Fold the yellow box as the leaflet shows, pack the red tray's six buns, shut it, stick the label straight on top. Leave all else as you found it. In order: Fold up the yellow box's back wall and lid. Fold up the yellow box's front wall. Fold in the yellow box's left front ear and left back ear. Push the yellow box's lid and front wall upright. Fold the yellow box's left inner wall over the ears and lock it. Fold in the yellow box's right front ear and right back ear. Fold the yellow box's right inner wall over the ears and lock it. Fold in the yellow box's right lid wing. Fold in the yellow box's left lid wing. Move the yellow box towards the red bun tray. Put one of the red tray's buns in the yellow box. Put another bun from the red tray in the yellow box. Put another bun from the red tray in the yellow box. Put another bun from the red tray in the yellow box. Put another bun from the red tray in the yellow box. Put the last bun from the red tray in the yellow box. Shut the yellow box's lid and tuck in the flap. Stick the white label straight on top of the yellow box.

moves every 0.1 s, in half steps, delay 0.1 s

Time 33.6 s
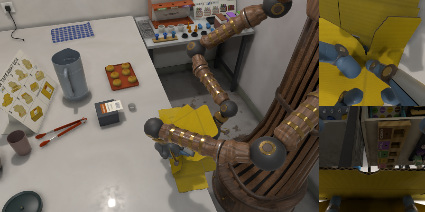C544 R544778463448585489456463418196t500390679i609500679m501609678r390499679e552698568 L522758437535591521460535415012t500498677i534500632m500466632r466500632e586673375

Rm501496502 L528472469522498500500t500506503
L523458456534496489500
Rm499496502 L518454453535494488500e537508469
L509452458535492486500
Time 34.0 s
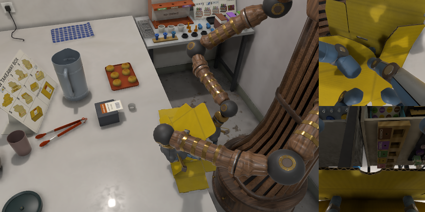C544 R544778463448585489456463418196t500390679i609500679m501610679r391500679e552698569 L527752431533588536462547420017t500502680i534500632m500466632r466500632e597676364

Rr509496503 L496450461535492486500
Rm500495503 L489452466535492488500t500499500
L484454468534490489500
L470462470532488493500t500498499
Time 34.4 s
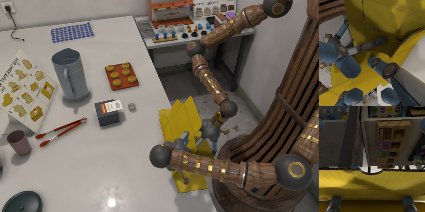C544 R544778463448585489456463418196t500390679i609500679m500611679r391500679e552698568 L526741423537572559471569433017t500503680i534500632m500466632r466500632e602677361

L454472472530484497500e476500522
Rm501494502r508496502 L442484473524480500500t500499499e472494522
Rm501493502 L435494469513476506500t500499499e475492519
L439502465500474509500e488492507
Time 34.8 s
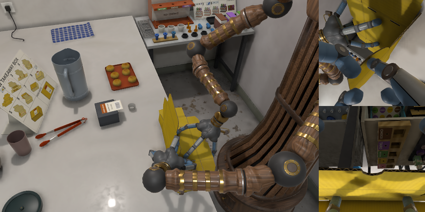C544 R544778463448585489456463418196t500390679i609500679m499611679r390500679e552698568 L514735416528558576480581445015t500501679i534500632m500466632r466500632e598678364

L450510461487472509500
Rm502493502r509496503 L478508458478476505500
Rm502492502 L508502460471480502500
L525500461470480499500
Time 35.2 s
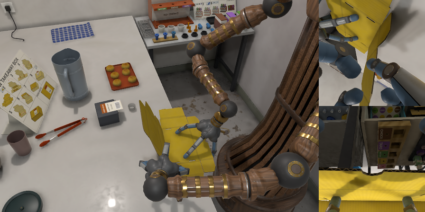C544 R544778463449585489456463418196t500390679i609500679m499611679r390500678e552698568 L506737407512567573488574434015t500500678i534500632m500466632r466500632e600676362

Rr509496504 L530500461470482499500e547480452
Rm503492503 L536504475468484498500
L547506494466484497500
Rr510497504 L557510509467486500500
